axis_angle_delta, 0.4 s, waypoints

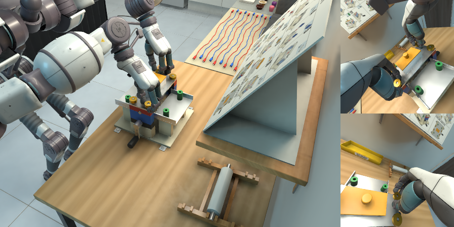R 727 -96 974, 0 2 -100, 94 -34 0, 24, tips 21 38 153, 34 81 155, 9 84 154. L 666 93 975, -1 2 -100, -95 31 1, 24, tips 21 -36 153, 34 -80 155, 9 -79 155. Base. Camera 1121 -715 1607, -32 65 -68, 89 45 1

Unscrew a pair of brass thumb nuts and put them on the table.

right position: 0.1 -0.1 0.1; rotation: -0.17 -0.07 0.98 5.5; gripper: 0.0; thumb: 0.5 4.0 -1.8; index: -0.3 -2.1 -0.8; middle: -0.1 -2.1 -0.9
left position: 0.0 -0.1 0.0; rotation: -0.16 0.00 0.99 5.3; gripper: 0.1; thumb: 0.3 -2.5 -0.8; index: -0.2 1.4 -0.4; middle: 0.0 1.1 -0.5
base: 0.0 0.0 0.0
